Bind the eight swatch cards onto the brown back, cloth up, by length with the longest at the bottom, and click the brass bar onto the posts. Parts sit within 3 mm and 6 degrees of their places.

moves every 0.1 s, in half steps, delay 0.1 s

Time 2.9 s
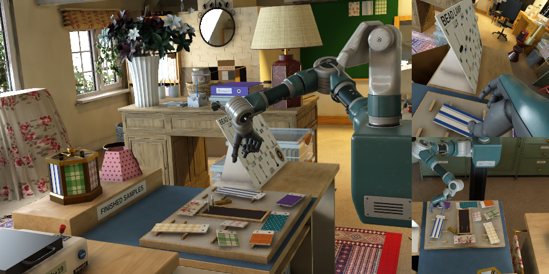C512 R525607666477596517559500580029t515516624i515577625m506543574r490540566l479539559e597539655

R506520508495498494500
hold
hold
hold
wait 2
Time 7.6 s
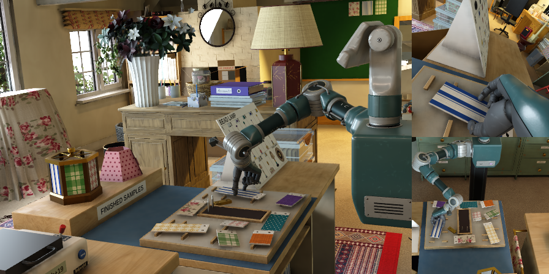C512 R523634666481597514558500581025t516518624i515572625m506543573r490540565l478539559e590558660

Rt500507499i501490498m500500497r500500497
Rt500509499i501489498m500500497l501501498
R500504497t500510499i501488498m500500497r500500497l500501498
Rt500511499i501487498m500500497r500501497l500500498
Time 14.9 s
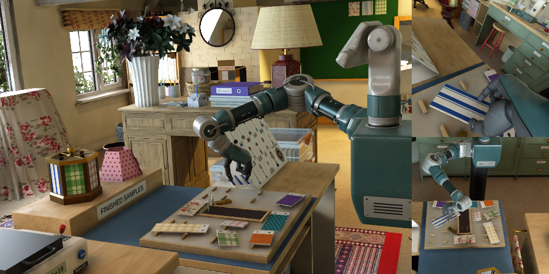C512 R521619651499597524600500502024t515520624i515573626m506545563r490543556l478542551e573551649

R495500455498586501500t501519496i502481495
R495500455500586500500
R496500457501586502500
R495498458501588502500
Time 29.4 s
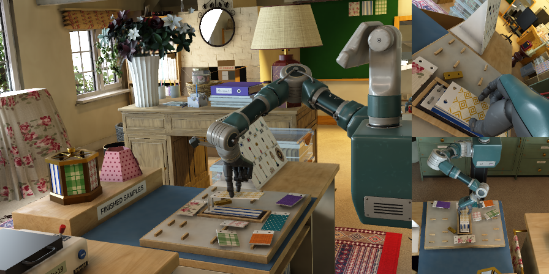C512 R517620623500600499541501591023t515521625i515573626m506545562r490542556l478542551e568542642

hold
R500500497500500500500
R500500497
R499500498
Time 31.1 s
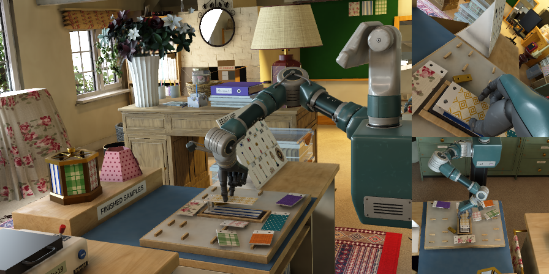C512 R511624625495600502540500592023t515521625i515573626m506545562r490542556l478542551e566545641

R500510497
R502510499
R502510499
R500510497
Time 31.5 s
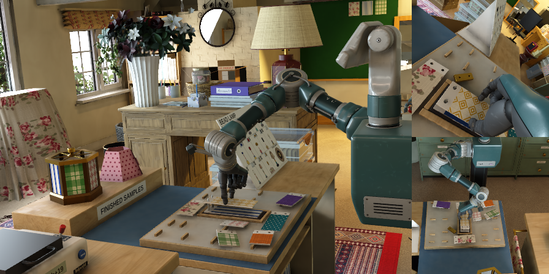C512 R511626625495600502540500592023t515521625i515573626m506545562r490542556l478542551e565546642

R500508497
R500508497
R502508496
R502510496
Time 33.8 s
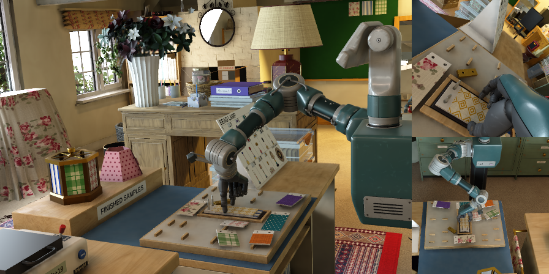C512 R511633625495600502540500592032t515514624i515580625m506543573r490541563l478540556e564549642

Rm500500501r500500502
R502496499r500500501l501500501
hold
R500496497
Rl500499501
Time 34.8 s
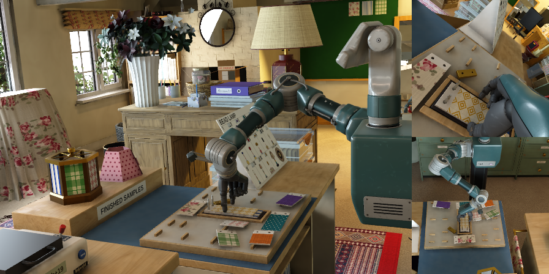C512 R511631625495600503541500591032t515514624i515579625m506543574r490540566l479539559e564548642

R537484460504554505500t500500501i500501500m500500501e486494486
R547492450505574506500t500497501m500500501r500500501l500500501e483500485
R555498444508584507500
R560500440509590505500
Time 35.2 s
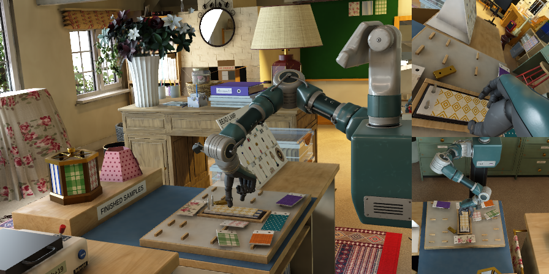C512 R518627618493599508571500571029t515516625i515577625m506543574r490540566l479539560e562546639

R560500440511590504500
R558502438510590503500e498504501
R557502440508588501500e505498503
R552506446509578498500
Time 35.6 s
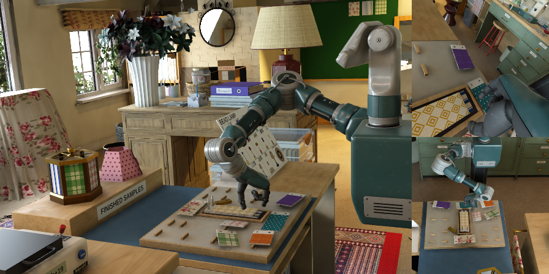C512 R531627606498598519599500513030t515516625i515577625m506543574r490540566l478539560e561547638

R546512451506564498500
R534518463504540499500
R523518477502520499500
R513512487
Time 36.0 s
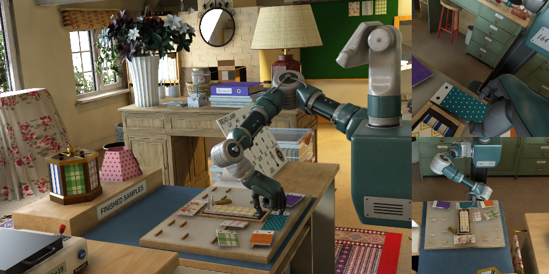C512 R541629597508597524595500468030t515516625i515577625m506543574r490540566l478539560e562547640

hold
R500500497
hold
hold
hold
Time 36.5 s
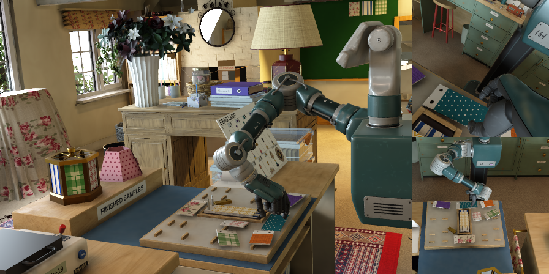C512 R542631596509597523594499465030t515516625i515577625m506543574r490540566l478539560e562548640

R502508499
R501518502500498503500
R501520502
R502518499
R502516499
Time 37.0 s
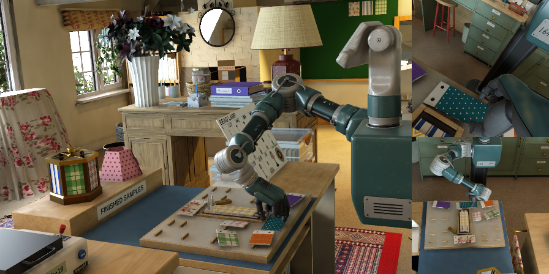C512 R542634596508597523594500466030t515516625i515577625m506543574r490540566l478539560e562550640

R502514499
hold
hold
hold
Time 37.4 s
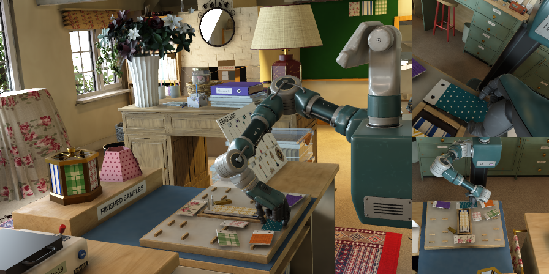C512 R542636596508597523594500466030t515516625i515577625m506543574r490540566l478539560e561551640

Rt500504499
R500502497t500506499i500501500
Rt500506500
hold
hold
Rt499505500
hold
Rt499506499
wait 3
Rt499504500
hold
hold
Rt499505500
hold
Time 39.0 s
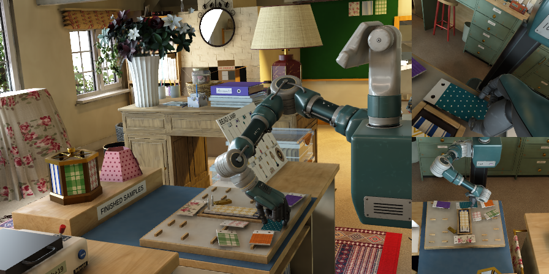C512 R542636596507597523594501466024t516522625i515579625m506543574r490540566l478539560e561551640

hold
Rt500507499i500494500m500500499r500500499l501500499
Rt500513497i501488499m500500497r500500497l501500497
Rt501519495i502483497
Ri501485497m500500497r500500497l501500497
Rm500500497r500500497l501500497
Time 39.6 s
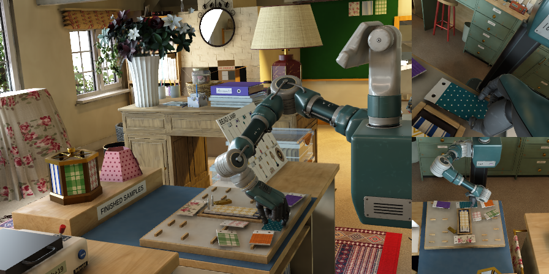C512 R542636596508597523594501466022t516523625i516576625m506543572r490540564l479539557e561551640

Rm500500497r500500497
Rm500500497r500500497l500500498
Rm500500497r500500497l500500498
hold
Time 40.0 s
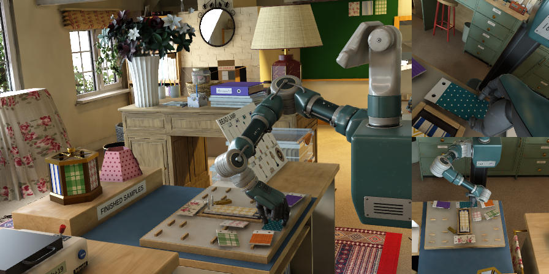C512 R542636596508597523594500466022t516523625i516576625m506544568r490540560l479539554e561551640

Rm500500497r500501498l500501498
hold
hold
R502490499m500501498r499501499l500501499
R502472499
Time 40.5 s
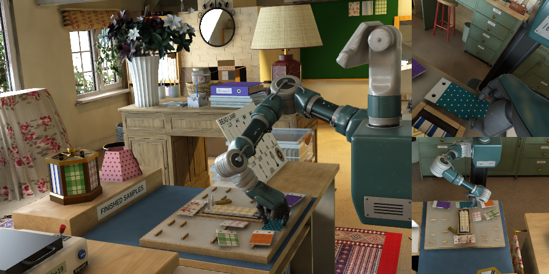C512 R542636596508597523594500466022t516523625i515576625m506544564r490541558l479540552e561551640

R500448500500496500500t500515496i501488498r500501499l500501499
R497434502500488500500t500509498i501493499m500501499r500501499l500501499
R485440517500462500500t500507498i501495499e506466488
R475456533500436500500t500508498i500493499r500501499e495472481
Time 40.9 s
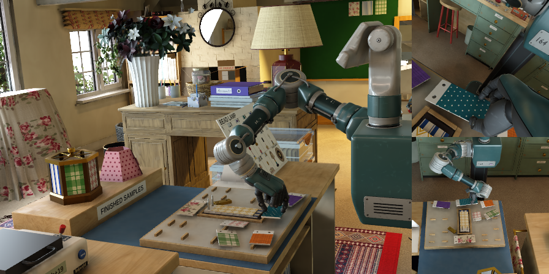C512 R541625597506597523596500473022t516524624i515577625m506545563r490542556l478541551e564546640

R470476539502422499500t500509498i500491499
R468492543503418500500t501511498i501489499
R468500543501416502500t501513497i502487498
R468500543500416500500t501515496i502485497
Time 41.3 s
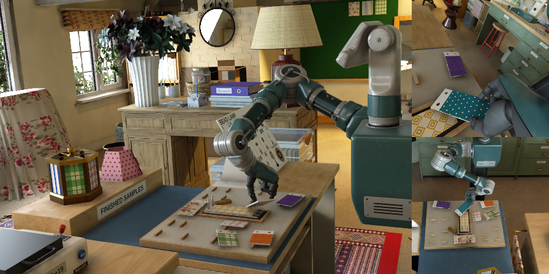C512 R534621606492597522596501529022t515524624i515577626m506545562r490543556l478542551e563542638

R468500543502418499500t501516496i501484497e520492512
R470500542503422500500e526490517
R472498535501432502500e533492522
R478500527501444502500
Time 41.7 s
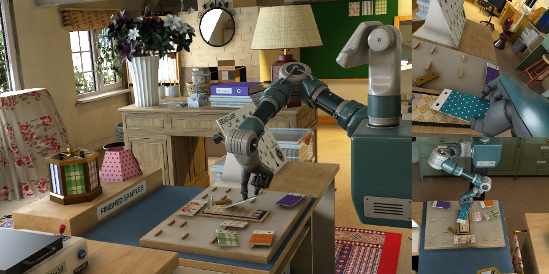C512 R527621615481597515563500577022t515524624i515577625m506545562r490543556l478542551e567541641

R485500520501460502500t501514497i502487498
R492500512501474502500t500512497i501488498
R495500504500488500500t500507498i500494499
Ri500494499m500500501
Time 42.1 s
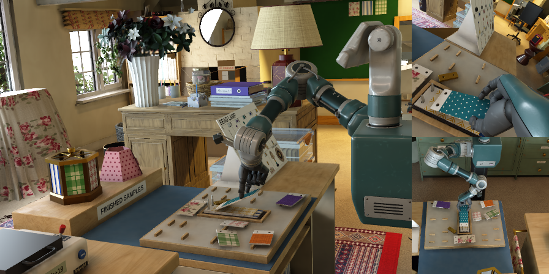C512 R523621619478597509541501591022t515524624i515577625m506545562r490543556l478542550e573541645

Rl500500501
Rr499500500
hold
Rt501508499i501491499
R502500499t501510498i501490498
Rt501512497i501488498
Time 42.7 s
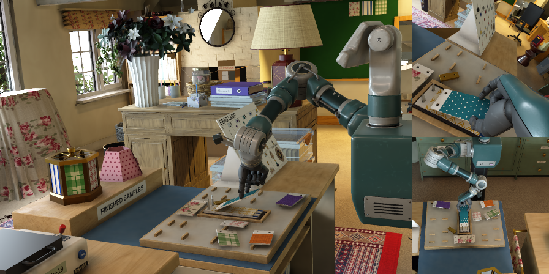C512 R523621619478597509541501591022t515524624i515577625m506545563r489543556l478542551e573541645

R502500499t500507499i500494499m500500499r500501500l501500500
hold
Rm500499500
hold
R505504496504500505500
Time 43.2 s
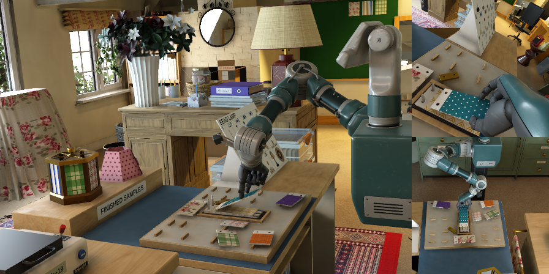C512 R523621619478597509541501591022t515524624i515577625m506545563r490543556l478542551e573541645

R509512493507500512500
R513518490509498521500
R513522490511498524500
R513526490513500526500
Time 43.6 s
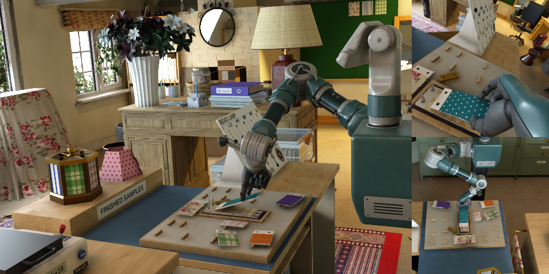C512 R524623619470594513540500592022t515524624i515577625m506544563r490543556l478542551e572542645

R511530488512500528500
R511528488511500527500
R508524491510500523500
R507520492509498518500
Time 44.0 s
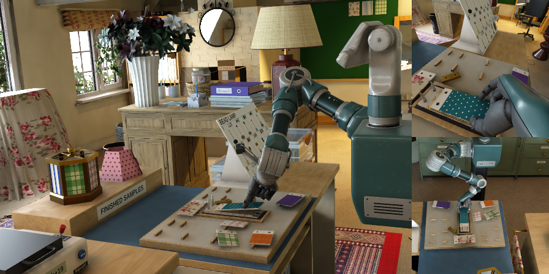C512 R526629617451585521540501592022t515524624i515577625m506544563r490543556l478542551e568546643

R505516493507498515500
R505508496505500509500
hold
R500500497
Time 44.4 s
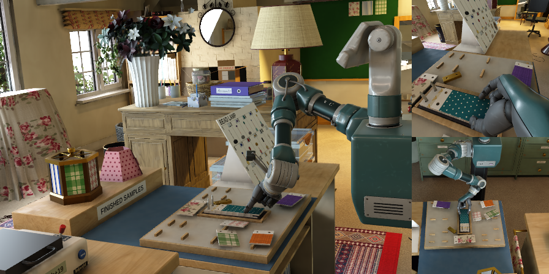C512 R527632617442578524539500592022t515524624i515577625m506544563r490543556l478542551e564549642

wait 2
Rt501505499i501494500m500500501r500499501l500499501
Rt500498500i500498500m500499505r500498503l501498502
Rt500491500i500503500m500500506r500498507l501498506
Rt500488500i500504500m500500506r500499504l500499504
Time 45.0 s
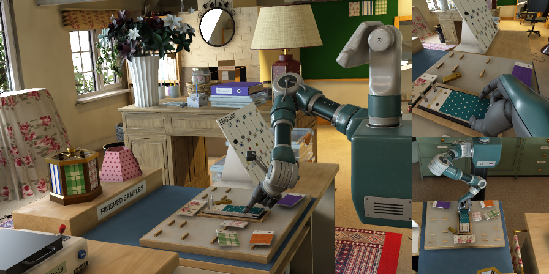C512 R527632617442578525539500592022t515523624i515577625m506544566r490542558l478540553e563549641

R502498499t500490500i500505500m500500506
Rm500500505r500500502l500500502
hold
hold
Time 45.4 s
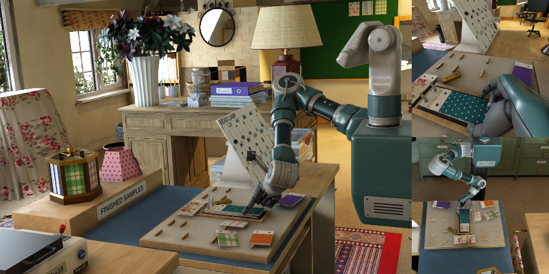C512 R527632617442578525539500592035t515512624i515581625m506544573r490541563l478539557e564549642

Rr500500502l501500502
R500498497
R500494497
R500490497r500499501
R497488500
R491486505
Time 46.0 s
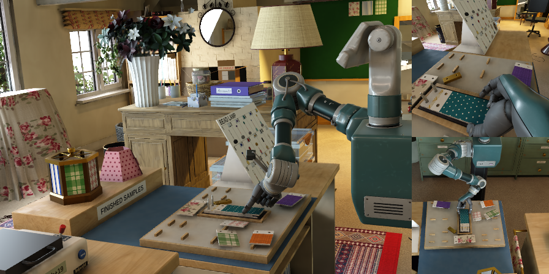C512 R526631617442578525539500592036t515512624i515582625m506544574r490541565l479539559e564549642

R482488509
R474494513502502499500e503488498
R473498514
R477498513
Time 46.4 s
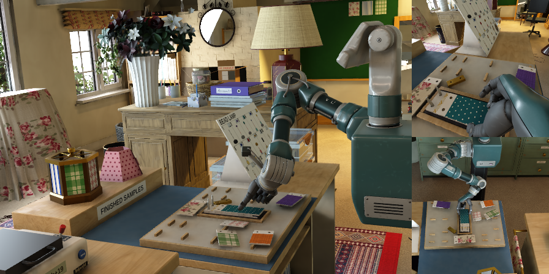C512 R523629619443578525540500592036t515512624i515582625m506544574r490540566l479539560e565547642

R486498508500502500500
hold
R500500497
R500500497
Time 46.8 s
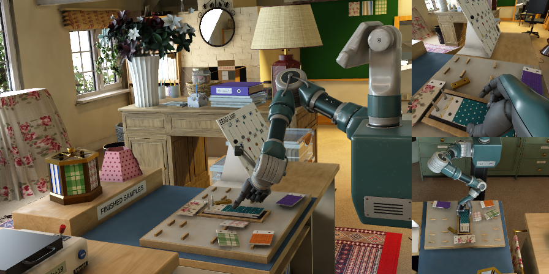C512 R519629621443578526541499591036t515512624i515582625m506544574r490540566l479539560e566546642

hold
R500504497500498500500
R501514494t500505500i500495500
R501518494t500502500i500498500
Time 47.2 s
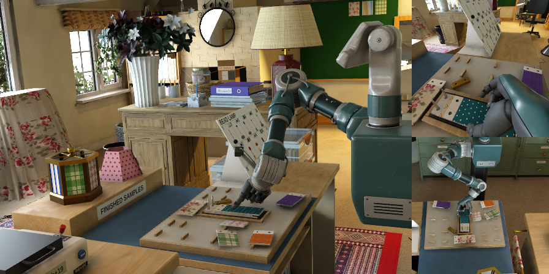C512 R519630621443578525540500592036t515512624i515581625m506544574r490540566l479539560e565546642

R500516497t500503500i500497500
R500510497t500510499i500491499m500500498r500500498l500500498
Rt500502500i500497500m500499500r501500500l500499500
Rt500507499i501492499m500500499r500500499l500500499
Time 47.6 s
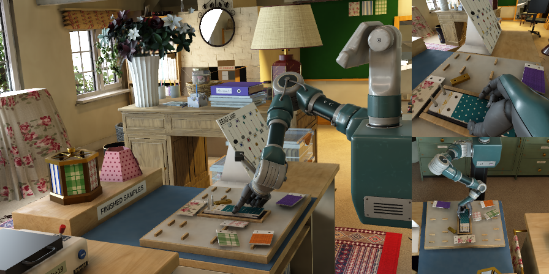C512 R519633621443578525540499592028t516517624i515576625m506544573r490540565l479539559e564549641

Rt500507499i501493499m500500497r500501498l500501498
Rt500509499i501492499m500500497r500500497l501501497
Rt499508499i500491499m500500497r500500497
Rt499509499i500489499m500500497r500500497l501501498
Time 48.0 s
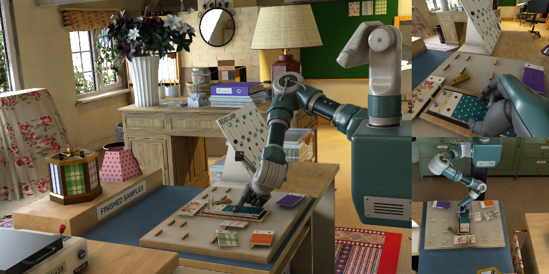C512 R519633621443578525540499592023t517520624i516574625m506544570r490540563l479540556e564549641

Rt500510498i501488498m500500497r500500497l500500498
Rt500512498i501487498m500500497r500500497l500500498
Rt500513497i501486497m500500497r500501498l500500498
hold
Rt500515497i501484496m500501497r500501498l500501498
hold
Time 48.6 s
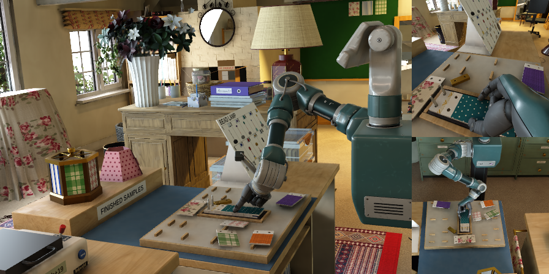C512 R519632621443578526540499592023t516520624i515573625m506544565r490541558l479541553e564549641

hold
R502488499r499501499l500501499
R502472499
R499454498501500502500t500513497i502487497m500500499r499501499
R497444500t500507499i501493499r500501499
